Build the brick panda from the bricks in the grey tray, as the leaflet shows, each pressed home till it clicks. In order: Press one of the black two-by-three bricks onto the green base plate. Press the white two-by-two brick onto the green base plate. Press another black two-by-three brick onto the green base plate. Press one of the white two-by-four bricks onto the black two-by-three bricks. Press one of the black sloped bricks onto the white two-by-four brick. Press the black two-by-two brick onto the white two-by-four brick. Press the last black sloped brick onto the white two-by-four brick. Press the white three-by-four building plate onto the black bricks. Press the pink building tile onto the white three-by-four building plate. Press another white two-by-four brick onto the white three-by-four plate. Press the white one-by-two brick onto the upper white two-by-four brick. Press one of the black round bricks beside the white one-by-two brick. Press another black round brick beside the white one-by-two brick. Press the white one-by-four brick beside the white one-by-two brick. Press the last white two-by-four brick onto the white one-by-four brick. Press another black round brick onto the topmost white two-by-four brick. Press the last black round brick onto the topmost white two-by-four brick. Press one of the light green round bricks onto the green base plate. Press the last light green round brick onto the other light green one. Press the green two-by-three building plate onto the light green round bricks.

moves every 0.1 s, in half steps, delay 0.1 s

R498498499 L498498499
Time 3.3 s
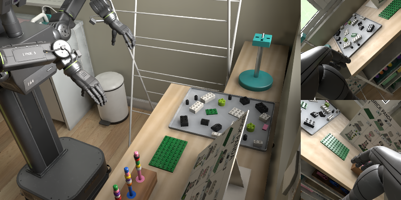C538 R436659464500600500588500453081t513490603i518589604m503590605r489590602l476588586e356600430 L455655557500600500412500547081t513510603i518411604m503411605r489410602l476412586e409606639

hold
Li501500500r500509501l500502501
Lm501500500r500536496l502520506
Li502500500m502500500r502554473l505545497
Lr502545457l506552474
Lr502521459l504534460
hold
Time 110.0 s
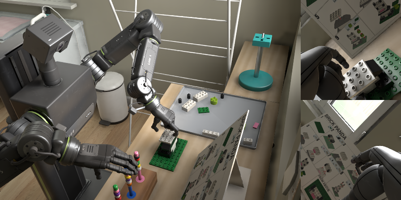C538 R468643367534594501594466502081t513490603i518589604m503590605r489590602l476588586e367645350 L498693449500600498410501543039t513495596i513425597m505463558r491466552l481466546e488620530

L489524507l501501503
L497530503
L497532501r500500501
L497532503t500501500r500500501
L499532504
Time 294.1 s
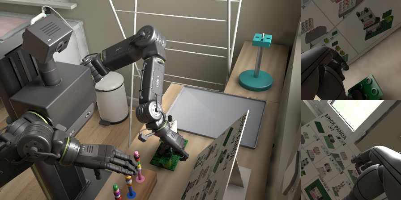C538 R468643367534594501594466502081t513490603i518589604m503590605r489590602l476588586e367645350 L505703425492600499407493536027t514488591i513433592m505464562r492466556l482467549e490626504

L503420492t499500500
L512400479t500499500
L525406460t501499500
L531428447
L529462453
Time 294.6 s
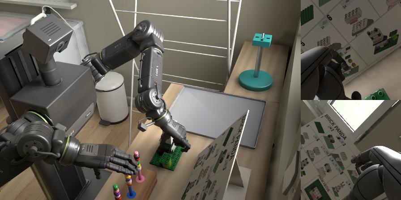C538 R468643367534594501594466502081t513490603i518589604m503590605r489590602l476588586e367645350 L506687422493600499407494536027t512488591i513433592m505464562r492467556l482467549e488621505

L521488465
L512502483
hold
hold
hold
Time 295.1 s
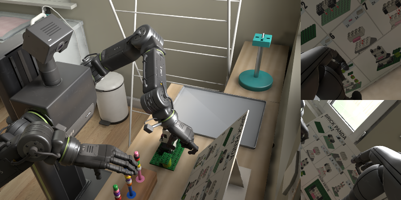C538 R468643367534594501594466502081t513490603i518589604m503590605r489590602l476588586e367645350 L511683414493600499407494536027t513488591i513433592m505464562r492467556l482467549e487623499

hold
L498484506500502500500
L500464513500506500500e495486513
L505438534498514499500e498476544
L511422561498524499500e502476575
L517422591500530500500e509484609
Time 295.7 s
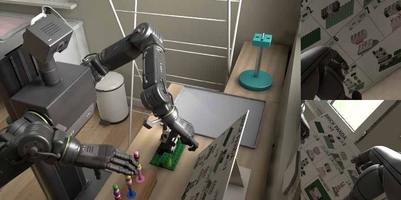C538 R468643367534594501594466502081t513490603i518589604m503590605r489590602l476588586e367645350 L511678416493600499408494539027t513488591i513433592m505464562r492467556l482467549e487621502

L523432616500536500500e510498629
L527448630500536500500e510512641
L528464639500538500500e504526646
L527478641502536501500
L526490638502536501500
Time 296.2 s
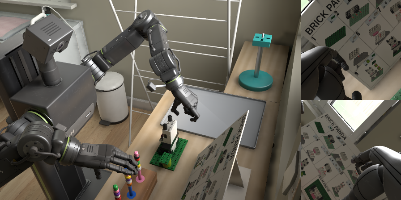C538 R468643367534594501594466502081t513490603i518589604m503590605r489590602l476588586e367645350 L516665439494600499421495561027t513488591i513433592m505464562r492467556l482467549e488620529

L522504624502532501500
L521516605502528501500
L513524572502518501500
L508524543502510501500
L502518520
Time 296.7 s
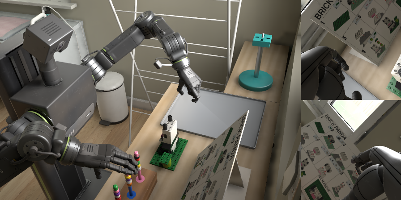C538 R468643367534594501594466502081t513490603i518589604m503590605r489590602l476588586e367645350 L521666463494600501436495577027t513488591i513433592m505464562r492467556l482467549e487631552

hold
hold
hold
hold
hold
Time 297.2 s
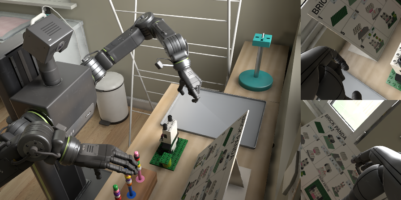C538 R468643367534594501594466502081t513490603i518589604m503590605r489590602l476588586e367645350 L521668466494600502437495578027t513488591i513433592m505464562r492467556l482467549e487633554

hold
hold
hold
hold
hold
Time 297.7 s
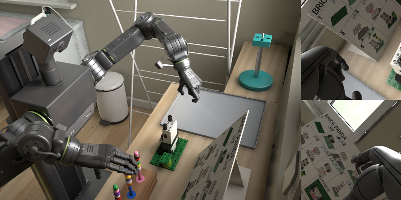C538 R468643367534594501594466502081t513490603i518589604m503590605r489590602l476588586e367645350 L521668465494600502437494578027t513488591i513433592m505464562r492467556l482467549e487633554

done
